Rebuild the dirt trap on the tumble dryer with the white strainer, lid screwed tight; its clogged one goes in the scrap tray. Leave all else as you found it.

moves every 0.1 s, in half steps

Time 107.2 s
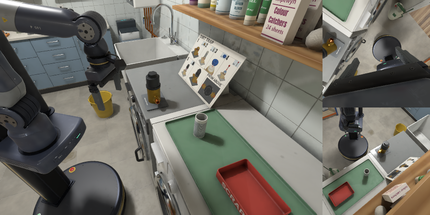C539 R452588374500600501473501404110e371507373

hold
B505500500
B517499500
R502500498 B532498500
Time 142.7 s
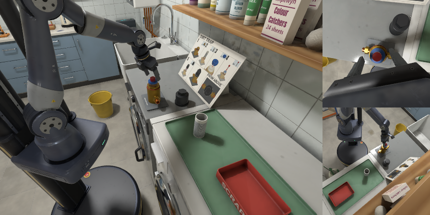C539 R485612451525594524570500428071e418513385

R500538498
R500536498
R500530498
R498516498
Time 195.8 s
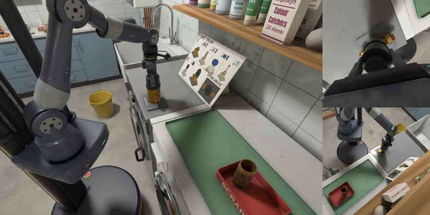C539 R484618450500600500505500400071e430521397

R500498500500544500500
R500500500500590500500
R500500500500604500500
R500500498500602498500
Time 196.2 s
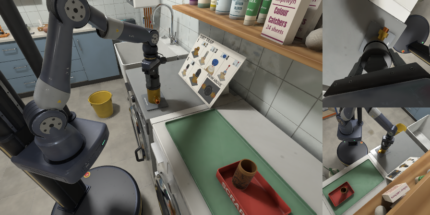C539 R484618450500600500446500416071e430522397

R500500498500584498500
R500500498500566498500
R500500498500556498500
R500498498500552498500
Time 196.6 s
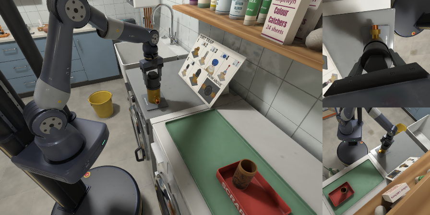C539 R484618450499600500412499453071e430522397

R500498498500540498500
R500498498500528498500
R500498498500524498500
R500498498500524498500
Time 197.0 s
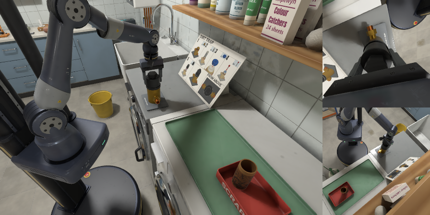C539 R484618450499600500404499473071e430522397

R500498498500524498500
R500498498500524498500
R500498498500518498500
R500498498500512498500
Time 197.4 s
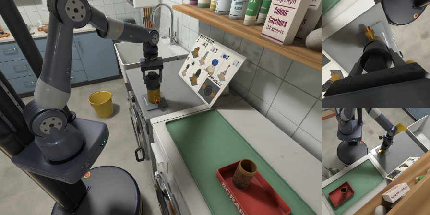C539 R484618450499600500401499487071e430522397

R500498498500510498500
R500498498500510498500
R500498498500510498500
R500498498500510498500
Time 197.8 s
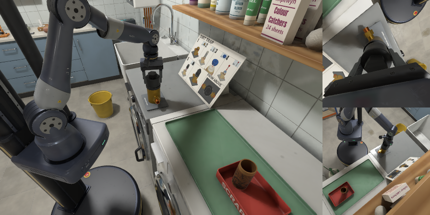C539 R484618450499600500400499492071e430522397

R500498498500510498500
R498498498500500500500
hold
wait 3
R498500498500498502512
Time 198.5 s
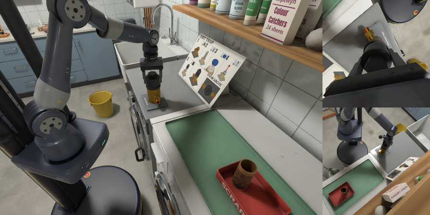C539 R484618450500600500400500493071e430522397

hold
R500498498
hold
R500494498500500500526
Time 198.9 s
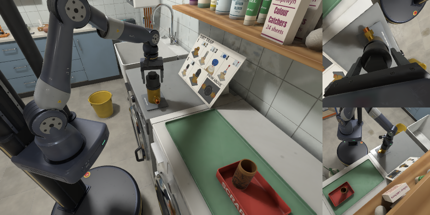C539 R484618450499600500400499492083e431522397

R498482498
R498462500
R500436500
R498416496
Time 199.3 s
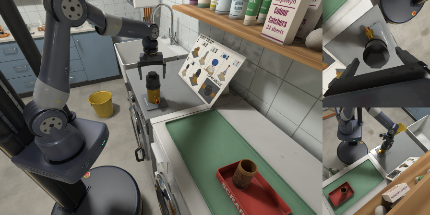C539 R484610450499600500400499492109e428520395

R491406488
R481410479
R462424462
R445442447
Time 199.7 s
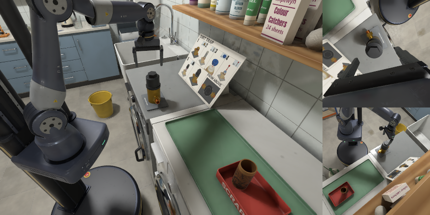C539 R480591445499600500400499492109e421514387

R439462439
R445476443
R458484456
R472490473
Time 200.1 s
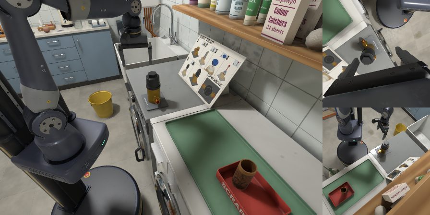C539 R468585434499600500400499492109e409509376

R487496487
hold
hold
hold
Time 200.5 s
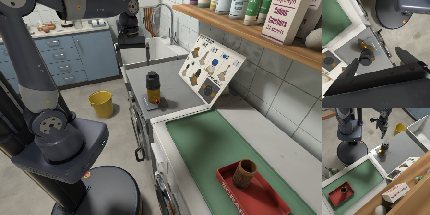C539 R467585432499600500400499492109e408509375

hold
hold
hold
hold
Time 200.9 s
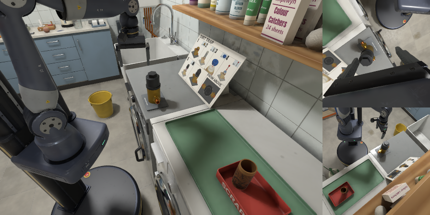C539 R467585432499600500400499492109e408509375

hold
hold
hold
hold
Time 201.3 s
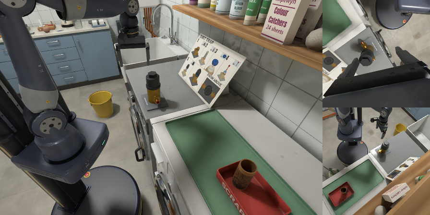C539 R467585432499600500400499492109e408509375

done
